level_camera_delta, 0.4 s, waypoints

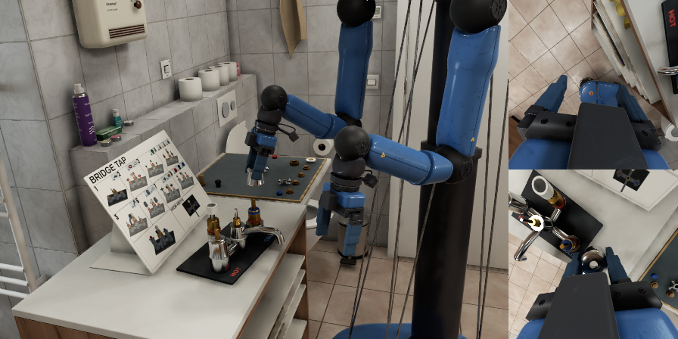R -36 492 1270, -32 94 -11, -33 0 95, 46. L 147 531 924, -18 98 -9, -44 0 90, 94. Base. Camera 1564, -2 36 93, 100 7 0

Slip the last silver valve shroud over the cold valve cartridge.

R492480425500452500491 L500500500 B500500500
